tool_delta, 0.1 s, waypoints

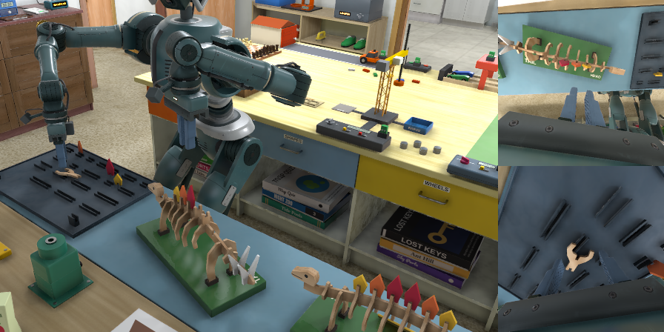R -547 688 1253, 5 99 -15, -31 16 94, 63. L -127 465 945, 0 100 0, -61 0 79, 15. Base. Camera 745, 1 49 87, 100 -3 0

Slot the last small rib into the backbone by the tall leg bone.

R499500505 L499500500500500500500 B500500500
